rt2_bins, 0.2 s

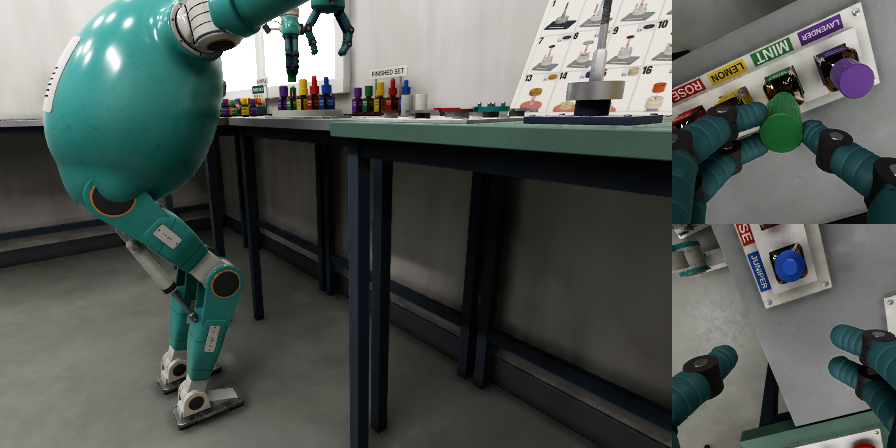R 388 -240 1037, 0 0 -100, 97 -26 0, 60, tips 0 -40 146, 12 38 146, -12 37 146. L 407 -9 1005, 0 0 -100, 44 90 0, 19, tips 0 19 145, 12 -18 147, -12 -17 147. Base. Camera -262 -1170 883, 56 78 -28, 81 -58 -2

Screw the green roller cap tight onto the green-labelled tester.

0 128 128 128 128 128 128 133 128 128 128 128 128 128 128 128 128 128 128 127 128 128 128 246 128 128 128 128 128 128 128 128 128 128 128 128
